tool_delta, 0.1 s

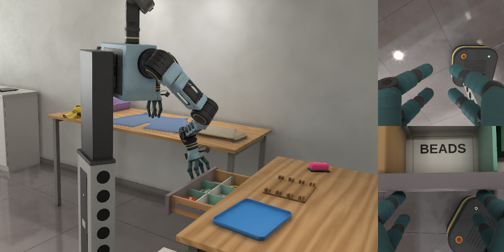R 90 644 1802, 35 92 -20, -50 0 -87, 89, tips 18 -53 131, 19 53 131, -19 52 131, -19 -52 132. L -174 420 2135, 0 100 -1, 50 -1 -87, 20, tips 19 18 131, 19 -18 131, -19 -18 131, -19 18 131. Base. Camera 1411, 1 22 98, 100 -5 0

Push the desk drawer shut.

R563500528501501499499t501500500i500499500m500500500r500500500 L500500500500500500501t500500500i500500500m500500500r500500500 B500500500
